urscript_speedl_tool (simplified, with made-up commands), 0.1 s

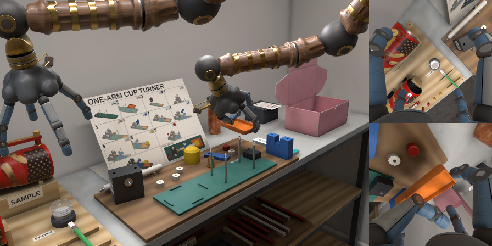R 185 401 1159, 43 81 41, 58 -59 56, 18, tips 0 34 122, 67 1 179, 0 72 179, -67 -9 179. L -361 268 790, 2 97 25, 76 -18 62, 195, tips 0 110 179, 110 0 179, 0 -110 179, -110 0 179. Base. Camera 515, -2 32 95, 100 5 0

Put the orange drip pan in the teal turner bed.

right: speedl(in_tool([-0.038, -0.095, -0.239, 0.27, 0.50, -0.81]), a=5)
right: rq_move(232)
right: set_thumb([0.000, 0.000, 0.000])
right: set_index([0.000, 0.000, 0.000])
right: set_middle([0.000, 0.000, 0.000])
right: set_ring([0.000, 0.000, 0.000])
left: speedl(in_tool([0.000, 0.000, 0.000, 0.00, 0.00, 0.00]), a=5)
left: rq_move(0)
left: set_thumb([0.000, 0.000, 0.000])
left: set_index([0.000, 0.000, 0.000])
left: set_middle([0.000, 0.000, 0.000])
left: set_ring([0.000, 0.000, 0.000])
set_base([0.000, 0.000, 0.00])
